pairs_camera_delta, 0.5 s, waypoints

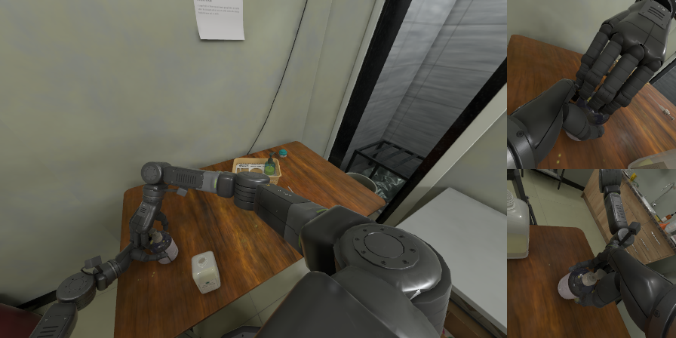R -325 227 573, -1 78 62, -35 58 -73, 53, tips 15 13 125, 21 81 126, 4 80 126, -13 81 121, -27 83 110. L -322 272 608, 84 14 52, 35 60 -73, 62, tips 15 -8 124, 21 -84 125, 4 -86 125, -13 -87 122, -28 -83 110. Base. Head -42 38. Camera 674, 2 -78 -63

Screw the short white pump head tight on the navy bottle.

R: position x=-2 y=+0 z=-2 rotation rx=+0.4 ry=-22.7 rz=-18.3 grip=-18 thumb thumb_x=+0 thumb_y=+5 thumb_z=+0 index index_x=-1 index_y=-6 index_z=+0 middle middle_x=+0 middle_y=-5 middle_z=+0 ring ring_x=+0 ring_y=-6 ring_z=+0 little little_x=+0 little_y=-6 little_z=-1 | L: position x=-1 y=+0 z=-1 rotation rx=+0.0 ry=+0.1 rz=-0.1 grip=-15 thumb thumb_x=+0 thumb_y=-28 thumb_z=-4 index index_x=-1 index_y=+17 index_z=-2 middle middle_x=+0 middle_y=+10 middle_z=-1 ring ring_x=+0 ring_y=+3 ring_z=+0 little little_x=+0 little_y=+0 little_z=+0 | base forward=+0 left=+0 turn_left=+0.0
